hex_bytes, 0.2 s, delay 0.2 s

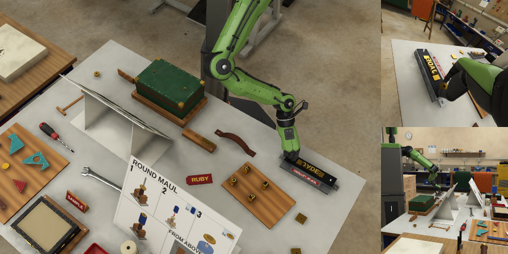R 376 1282 787, 13 99 -3, 9 -4 -99, 8, tips 16 31 124, 15 64 125, 6 44 64, -10 42 56. Base. Camera 2150, -1 81 58, 100 1 0

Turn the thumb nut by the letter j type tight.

7FD7F980172F89DC5BFFF80080080080080080080080080080080C802800800800
